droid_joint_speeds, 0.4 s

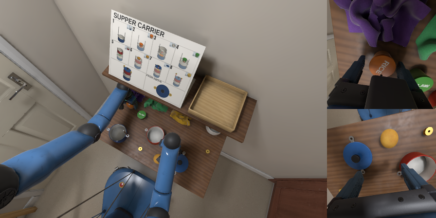R joints -16 6 106 0 -112 16, 449 -107 118, 0 0 -100, 0 100 0, 94. L joints 7 32 51 0 -83 -7, 611 276 28, 0 -1 -100, 0 -100 1, 81. Torso joints 751. Base. Camera 293 -133 1037, 36 17 -92, 47 -88 2

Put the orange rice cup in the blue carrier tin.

[0.00, 0.00, 0.00, 0.00, 0.00, 0.00, 0.00, 0.00, 0.06, -0.11, 0.00, 0.05, 0.00, 0.14, 0.000, 0.000, 0.000, 0.000]
